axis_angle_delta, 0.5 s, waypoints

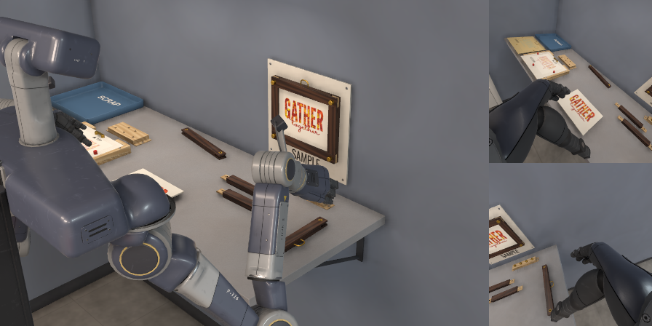R 536 -158 1216, 33 68 -66, 84 -52 -11, 96, tips 15 -12 123, 21 106 124, 4 106 125, -13 107 122, -28 104 102. L 356 442 1202, 68 -34 -66, -39 -92 7, 96, tips 15 12 123, 21 -106 124, 4 -106 125, -13 -107 122, -28 -104 102. Base. Camera -451 -1063 1964, 60 66 -46, 73 -68 -3

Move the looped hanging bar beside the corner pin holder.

right position: -0.1 0.0 0.0; rotation: 0.26 -0.97 0.03 0.1
left position: -0.1 0.0 0.0; rotation: 0.26 -0.96 -0.07 0.1
base: 11.1 0.2 0.2
